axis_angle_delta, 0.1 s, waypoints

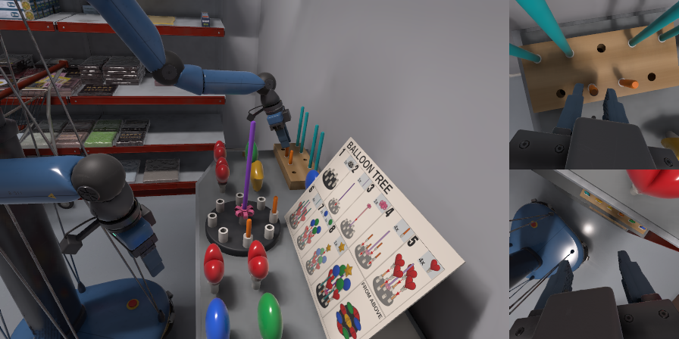R 379 -160 122, 12 18 -98, 86 -51 1, 63. L 608 473 106, 41 -1 -91, -2 -100 0, 30. Base. Camera 644 -562 622, -12 84 -53, 98 17 6

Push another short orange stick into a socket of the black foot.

right position: 0.0 0.1 0.0
left position: 1.2 0.1 -2.4; rotation: -0.04 -0.83 -0.55 0.6
base: 0.0 0.0 0.0
